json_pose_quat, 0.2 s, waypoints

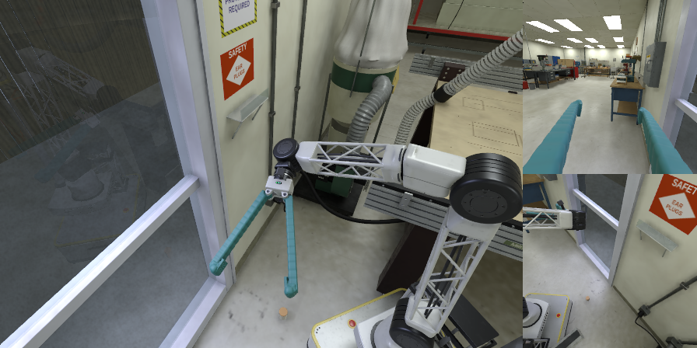R 656 -169 1179, 60 74 -30, 76 -65 -9, 183. Camera 757 170 1868, -26 -70 -67, -94 35 0
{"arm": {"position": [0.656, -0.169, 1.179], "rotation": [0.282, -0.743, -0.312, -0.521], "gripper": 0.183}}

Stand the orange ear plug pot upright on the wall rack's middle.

{"arm": {"position": [0.650, -0.204, 1.091], "rotation": [0.163, -0.786, -0.402, -0.440], "gripper": 0.126}}
